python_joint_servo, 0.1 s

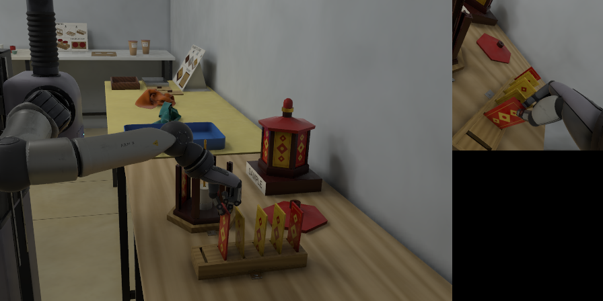R joints 133 92 49 119 -109 -54 28, 473 -312 140, 8 1 -100, 99 8 8, 0, tips 13 31 104, 14 44 105, 5 37 58, -8 34 52. Torso joints 731. Base. Camera 343 -1185 564, 13 94 -31, 99 -13 4
arm.servo_j([2.320, 1.612, 0.852, 2.074, -1.901, -0.947, 0.490])
arm.gripper.move(0.000)
arm.move_thumb(0.013, 0.031, 0.104)
arm.move_index(0.014, 0.044, 0.105)
arm.move_middle(0.005, 0.037, 0.058)
arm.move_ring(-0.008, 0.034, 0.052)
torso.move(0.731)
base.move(0.000, 0.000, 0.000)

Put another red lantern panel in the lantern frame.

arm.servo_j([2.413, 1.578, 0.947, 2.055, -1.774, -1.100, 0.440])
arm.move_thumb(0.014, 0.036, 0.103)
arm.move_index(0.015, 0.038, 0.103)
arm.move_middle(0.005, 0.037, 0.055)
arm.move_ring(-0.008, 0.034, 0.050)
